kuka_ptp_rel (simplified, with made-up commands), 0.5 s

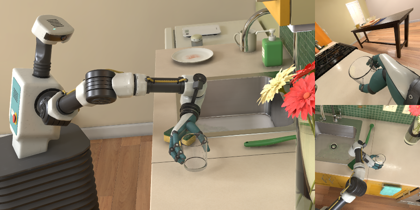R joints -5 125 73 -111 108 2, 367 -698 986, 3 -86 -51, -100 -3 0, 67, tips 15 7 124, 21 90 125, 4 90 125, -12 87 122, -27 82 111. Torso joints 132. Camera -239 -1871 1769, 36 83 -42, 90 -43 -10

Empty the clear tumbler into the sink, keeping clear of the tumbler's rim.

PTP_REL {A1 -2.21, A2 -1.07, A3 0.34, A4 0.35, A5 -1.03, A6 2.54}
GRIP(52.1)
